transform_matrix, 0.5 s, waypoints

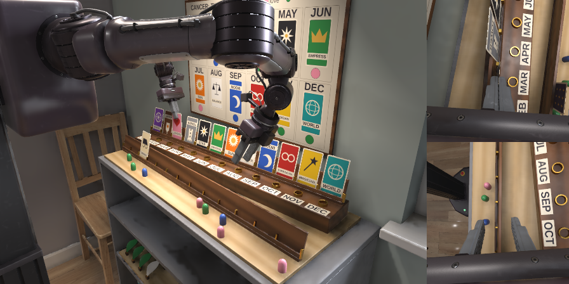R 428 -308 1075, -16 42 -89, 98 1 -17, 40. L 609 211 1060, -8 -44 -90, -100 0 9, 0. Base. Camera -185 -823 1428, 65 67 -36, 71 -71 -2
right matrix: 0.066 0.985 -0.159 0.428 0.906 0.007 0.423 -0.308 0.418 -0.172 -0.892 1.075; gripper: 0.040
left matrix: 0.039 -0.996 -0.079 0.609 -0.900 0.000 -0.436 0.211 0.434 0.088 -0.897 1.060; gripper: 0.000
base: 0.000 0.000 0.000

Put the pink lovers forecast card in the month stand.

right matrix: 0.066 0.985 -0.159 0.429 0.906 0.008 0.424 -0.308 0.418 -0.172 -0.892 1.075
left matrix: 0.039 -0.996 -0.079 0.608 -0.907 -0.002 -0.421 0.208 0.419 0.088 -0.903 1.055
